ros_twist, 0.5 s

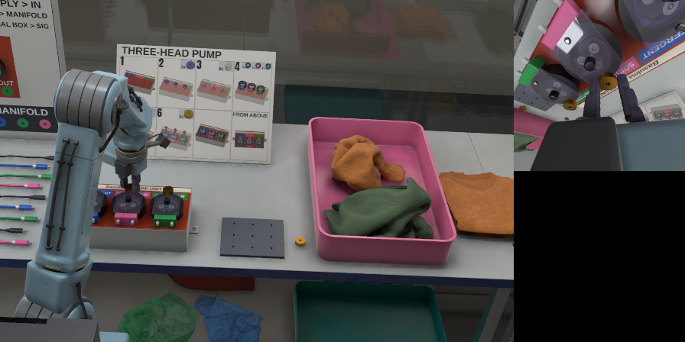R 479 -84 120, 0 0 -100, 50 87 0, 24. Camera -809 -322 1177, 79 -3 -61, 1 -100 5

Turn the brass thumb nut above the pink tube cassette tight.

twist: {linear: {x: -0.010, y: 0.018, z: -0.002}, angular: {x: 0.00, y: 0.00, z: -1.95}}
gripper: {position: 0.000}
